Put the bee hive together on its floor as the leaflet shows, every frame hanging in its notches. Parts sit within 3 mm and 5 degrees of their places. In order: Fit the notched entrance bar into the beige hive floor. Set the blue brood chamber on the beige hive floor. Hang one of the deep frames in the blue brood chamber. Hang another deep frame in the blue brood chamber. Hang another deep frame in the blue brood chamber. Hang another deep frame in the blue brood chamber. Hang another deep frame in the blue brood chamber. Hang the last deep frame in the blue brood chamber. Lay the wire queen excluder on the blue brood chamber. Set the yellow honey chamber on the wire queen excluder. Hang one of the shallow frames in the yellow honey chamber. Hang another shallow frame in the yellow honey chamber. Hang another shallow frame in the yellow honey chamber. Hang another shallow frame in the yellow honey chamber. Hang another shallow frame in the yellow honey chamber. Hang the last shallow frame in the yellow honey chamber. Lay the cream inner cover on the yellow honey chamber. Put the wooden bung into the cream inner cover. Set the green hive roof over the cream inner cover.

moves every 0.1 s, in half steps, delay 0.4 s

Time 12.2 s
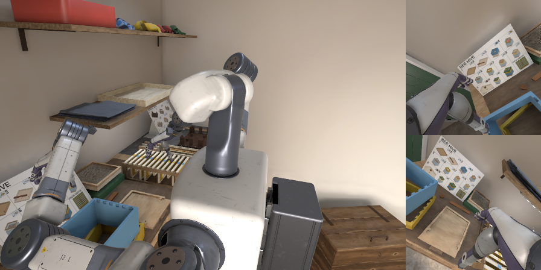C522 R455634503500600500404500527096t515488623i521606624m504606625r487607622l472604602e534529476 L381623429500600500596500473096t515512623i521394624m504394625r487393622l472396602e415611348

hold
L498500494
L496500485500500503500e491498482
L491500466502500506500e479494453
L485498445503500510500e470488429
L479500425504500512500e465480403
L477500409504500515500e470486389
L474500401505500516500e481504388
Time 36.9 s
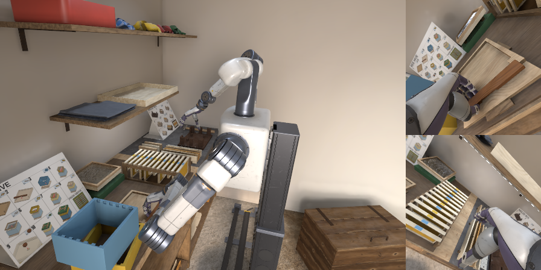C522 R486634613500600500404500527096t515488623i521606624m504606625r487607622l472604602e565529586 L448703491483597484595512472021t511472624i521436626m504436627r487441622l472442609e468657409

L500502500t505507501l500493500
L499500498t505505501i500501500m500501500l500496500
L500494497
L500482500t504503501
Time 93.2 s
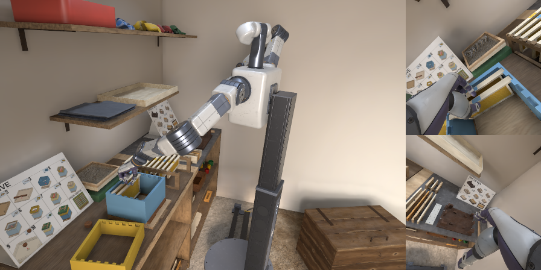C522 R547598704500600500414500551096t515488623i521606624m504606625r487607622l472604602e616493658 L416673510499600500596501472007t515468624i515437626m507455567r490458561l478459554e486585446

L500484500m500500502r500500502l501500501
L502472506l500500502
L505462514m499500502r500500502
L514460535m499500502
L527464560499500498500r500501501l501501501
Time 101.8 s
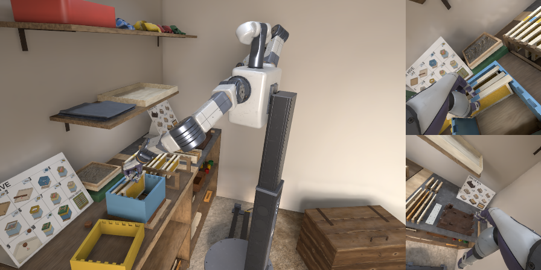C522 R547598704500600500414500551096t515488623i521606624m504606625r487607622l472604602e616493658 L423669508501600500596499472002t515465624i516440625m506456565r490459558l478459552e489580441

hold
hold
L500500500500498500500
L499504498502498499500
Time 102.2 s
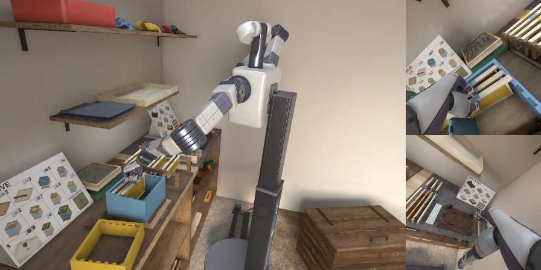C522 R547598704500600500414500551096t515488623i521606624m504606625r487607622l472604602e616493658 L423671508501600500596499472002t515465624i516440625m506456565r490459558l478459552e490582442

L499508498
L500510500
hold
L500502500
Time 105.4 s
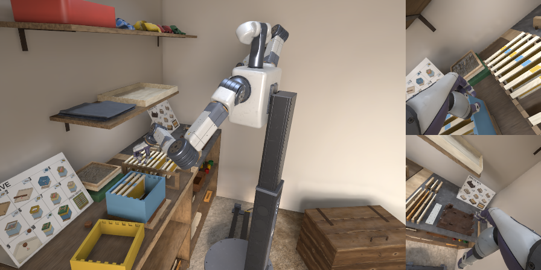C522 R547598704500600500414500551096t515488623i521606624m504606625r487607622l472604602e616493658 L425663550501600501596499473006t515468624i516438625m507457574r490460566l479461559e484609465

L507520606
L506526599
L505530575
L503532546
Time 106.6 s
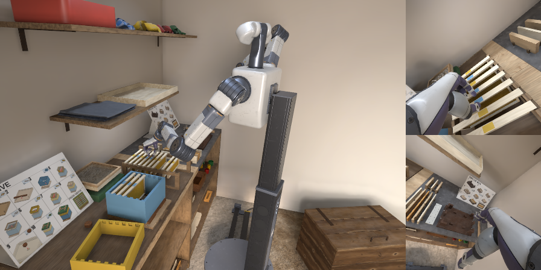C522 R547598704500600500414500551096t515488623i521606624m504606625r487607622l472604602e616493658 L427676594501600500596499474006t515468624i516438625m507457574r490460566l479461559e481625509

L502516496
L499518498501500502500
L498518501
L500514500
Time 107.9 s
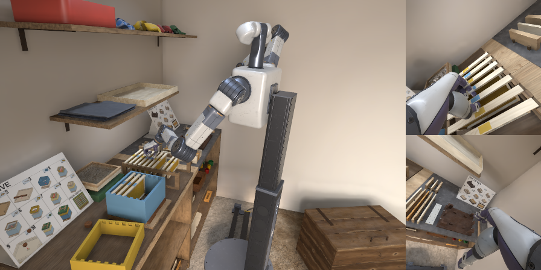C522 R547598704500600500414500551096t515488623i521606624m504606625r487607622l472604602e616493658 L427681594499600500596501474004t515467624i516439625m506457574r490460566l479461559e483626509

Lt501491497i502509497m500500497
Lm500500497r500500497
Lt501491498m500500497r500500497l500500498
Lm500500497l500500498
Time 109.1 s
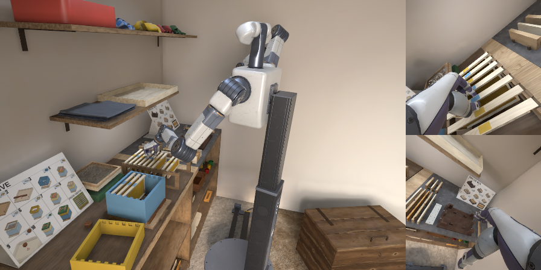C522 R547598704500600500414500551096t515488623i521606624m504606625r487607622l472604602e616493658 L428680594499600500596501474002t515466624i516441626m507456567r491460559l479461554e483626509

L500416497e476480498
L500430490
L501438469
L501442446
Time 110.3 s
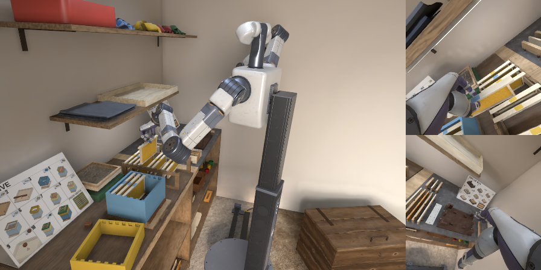C522 R547598704500600500414500551096t515488623i521606624m504606625r487607622l472604602e616493658 L428643571499600500596501474002t515466624i516441626m507455564r490459558l478459552e477617488

L502496392e533412396
L501496398e529396404
L502498418
L501498436
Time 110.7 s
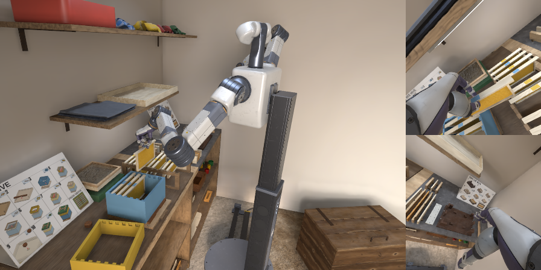C522 R547598704500600500414500551096t515488623i521606624m504606625r487607622l472604602e616493658 L429642549499600499596500473002t515466624i516441626m507455564r490459558l478459552e482607465

L498500446e495380464
L498500448e466334486
L499502453e449308519
L501506456e462346529
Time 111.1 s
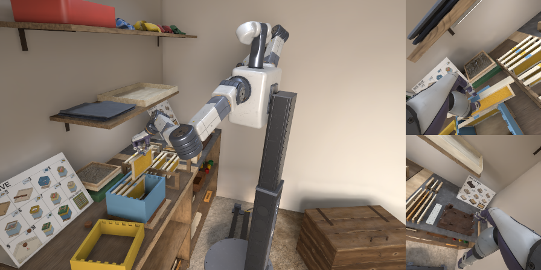C522 R547598704500600500414500551096t515488623i521606624m504606625r487607622l472604602e617493658 L429641527500600499596500473002t515466624i516441626m507455564r490459558l478459552e488586445

L502506453e489408519
L500506457
L501510466t502491498i500508498r500499499
L501510479
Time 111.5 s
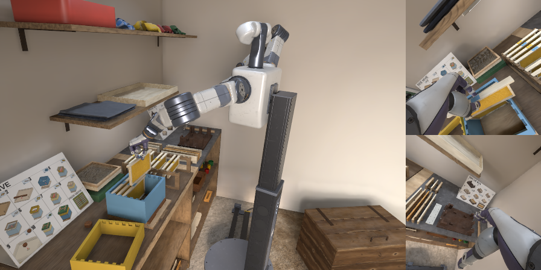C522 R547598704500600500414500551096t515488623i521606624m504606625r487607622l472604602e616493658 L430641516500600499596500472002t515466624i516441626m507455564r490459558l478459552e483553442

hold
hold
hold
hold
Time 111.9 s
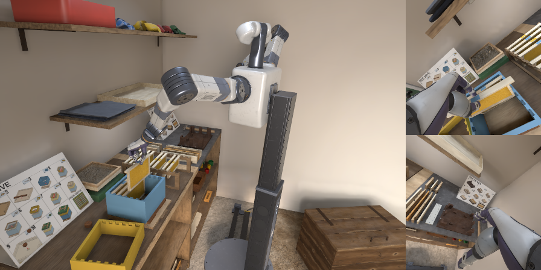C522 R547598705500600500414500551096t515488623i521606624m504606625r487607622l472604602e616493658 L430643507500600500596500473002t515466625i516441626m507455564r490459558l478459552e481540445

hold
L502502496501504502500
L502506496503506500500
L500516497503506500500
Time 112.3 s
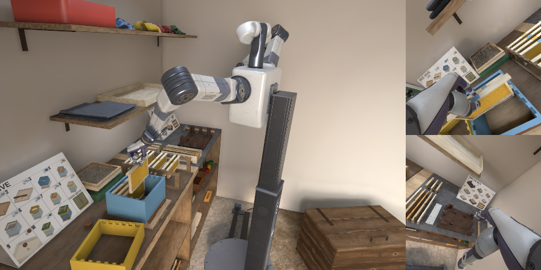C522 R547598704500600500414500551096t515488623i521606624m504606625r487607622l472604602e616493658 L430644507500600499596500473002t516465625i515440626m507455564r490458557l478459552e482540444

L500530497502506499500
L502554499
L502572499
L502580499
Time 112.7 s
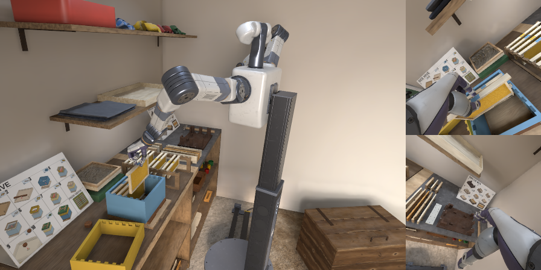C522 R547598704500600500414500551096t515488623i521606624m504606625r487607622l472604602e616493658 L430644506500600500596500470002t516465625i515440626m507455564r490458557l478459552e482540444

L503574500
L503558500
L501538502t500492498i502510497
L500526503
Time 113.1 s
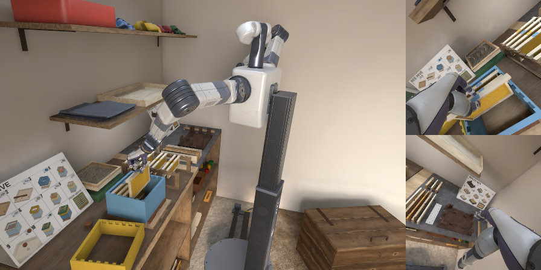C522 R547598705500600500414500551096t515488623i521606624m504606625r487607622l472604602e616493658 L430655506500600501595500468002t516465625i515440626m507455564r490458557l478459552e483553441

L500518500
L500510500
hold
hold
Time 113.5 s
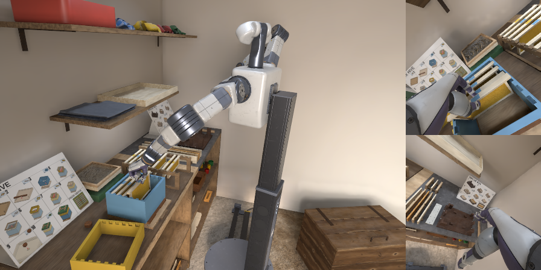C522 R547598704500600500414500551096t515488623i521606624m504606625r487607622l472604602e616493658 L431668506500600501595500468002t516465625i515441626m507455564r490458557l478459552e488570440

hold
hold
hold
L500500500498496501500
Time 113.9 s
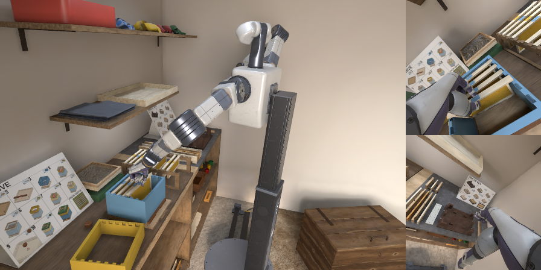C522 R547598704500600500414500551096t515488623i521606624m504606625r487607622l472604602e616493658 L431671506500600501595500468002t515465625i516441626m507455564r490458557l478459552e489574440

L497500500498494501500
L498500501498492501500
L498498501498492501500
hold
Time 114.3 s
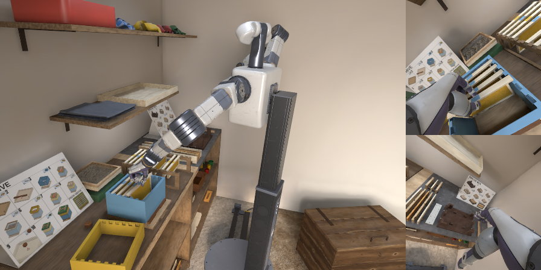C522 R547598704500600500414500551096t515488623i521606624m504606625r487607622l472604602e616493658 L431671506500600501595500468002t515465625i516441626m507455564r490458557l478459552e489573440

hold
hold
L500502500
L500506503500498500500
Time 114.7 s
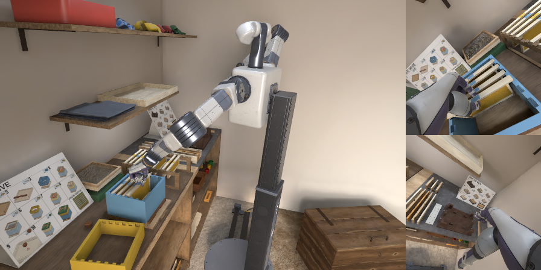C522 R547598704500600500414500551096t515488623i521606624m504606625r487607622l472604602e616493658 L430671506499600500596501473002t515465625i516441626m507455564r490458557l478459552e489575440

L500510503
L500512500
L502510499
hold
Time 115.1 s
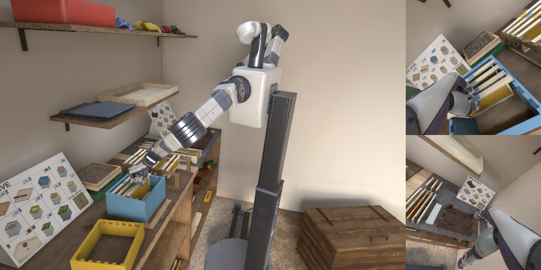C522 R547598704500600500414500551096t515488623i521606624m504606625r487607622l472604602e616493658 L430671506499600500596501474002t515465625i516441626m507455564r490458557l478459552e489576440

hold
hold
Lt501495498i501505498
Lt500499500i500501500
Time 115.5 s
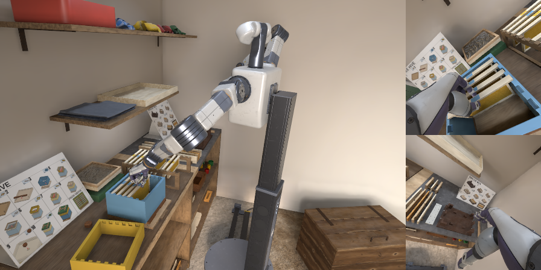C522 R547598704500600500414500551096t515488623i521606624m504606625r487607622l472604602e616493658 L430673506499600500597501474002t515465625i516441626m507455564r490458557l478459552e490579440

Lt500502500i500498500
Lt500504500i499496500
Lt500504500i499496500
Lm500500502r500500501l500500501
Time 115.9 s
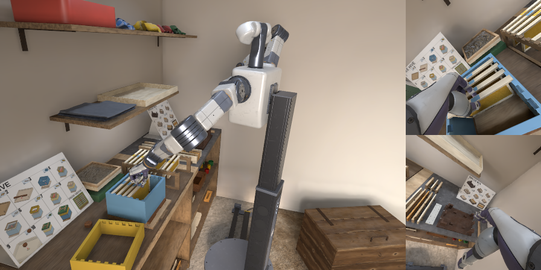C522 R547598704500600500414500551096t515488623i521606624m504606625r487607622l472604602e616493658 L430673506499600500597501474003t515466625i516441626m507455564r490458557l478459552e490579440

Lt500501500i500498500m500501503r500500502
hold
Lm500500502r500500502l500500502
hold
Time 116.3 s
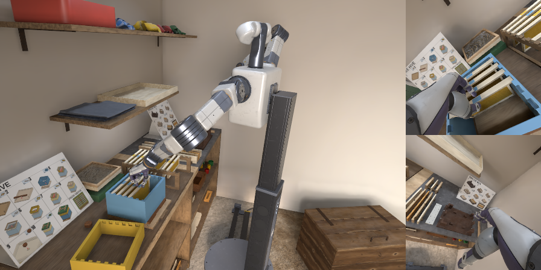C522 R547598704500600500414500551096t515488623i521606624m504606625r487607622l472604602e616493658 L430673506499600500597501474008t515470625i516437626m507455564r490458557l478459552e490579440

Lm500500501r500501501
Lr500501501l500501501
Li499499500
L498498501i499499499l501501500
L498488501l501500500
L500476503
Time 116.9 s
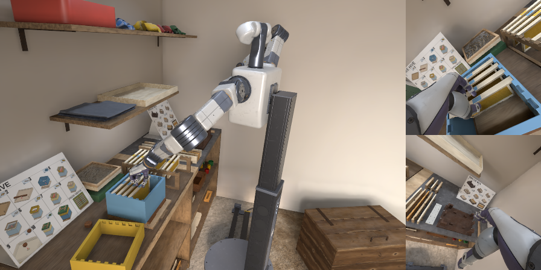C522 R547598704500600500414500551096t515488623i521606624m504606625r487607622l472604602e616493658 L430673506499600500597501474008t515470625i516436626m507456568r490459560l478460555e490579440

L500464510i500501500m500500502r500500502l500500502
L498458527t500499500l500501503
L493462553r500500503
L492472577i500501500m499500502l501501502
L491486596i500501500m499500502r500500502l500500502
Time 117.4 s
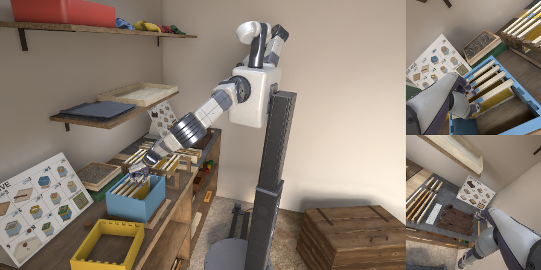C522 R547598704500600500414500551096t515488623i521606624m504606625r487607622l472604602e616493658 L430669507499600500597501474009t515470625i515436625m507456568r490459561l479460555e490576440

L490498601r500500502
L489502607m500500502l500500501
L488504605m500500502r500501501
L488506605500502500500m500500502
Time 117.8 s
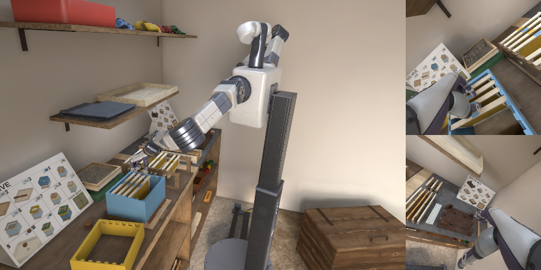C522 R547598704500600500414500551096t515488623i521606624m504606625r487607622l472604602e616493658 L429662519499600500597501474007t515469625i515437625m506456571r490459564l479461558e488581442

L490508601m500500502e473560589
L491508603500500500500
L490508604
L490510604
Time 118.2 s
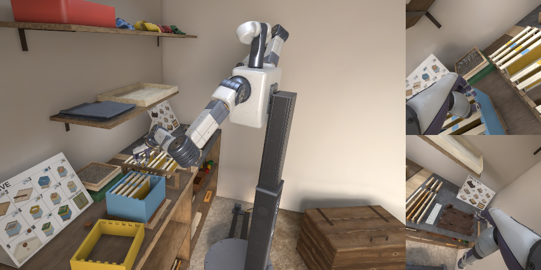C522 R547598704500600500414500551096t515488623i521606624m504606625r487607622l472604602e616493658 L426662542499600500597500474007t515469625i515437625m506457573r490460566l479461559e486603458

L490512604
L489514603
L489518600
L492524590
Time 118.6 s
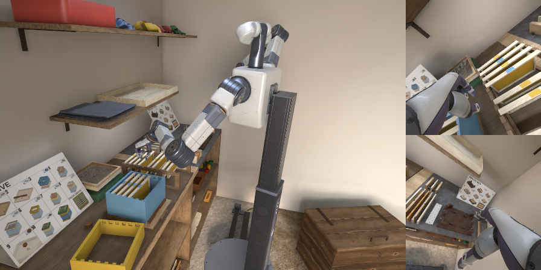C522 R547598704500600500414500551096t515488623i521606624m504606625r487607622l472604602e616493658 L424664564500600500597500474007t515469625i515437625m506457574r490460566l479461559e480615478

L495528578
L495530552e498500552
L496530528
L499526508
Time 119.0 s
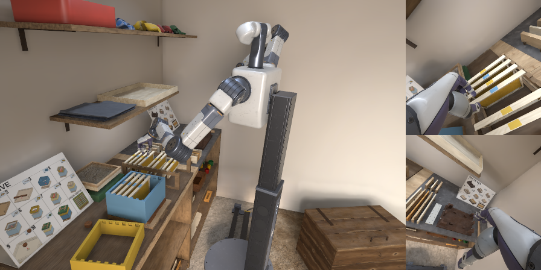C522 R547598704500600500414500551096t515488623i521606624m504606625r487607622l472604602e616493658 L421668586500600499597500474007t515469625i515437625m506457574r490460566l479461559e477621500

L501518502
hold
L500502500
hold
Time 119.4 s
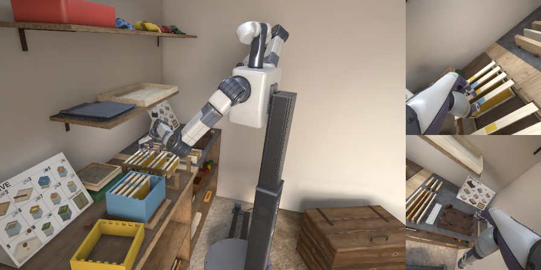C522 R547598705500600500414500551096t515488623i521606624m504606625r487607622l472604602e616493658 L420674596500600499597500474007t515469625i515437625m506457574r490460566l479461559e477622512

hold
L499506498502502499500
L500512497
L500516497
L500518500
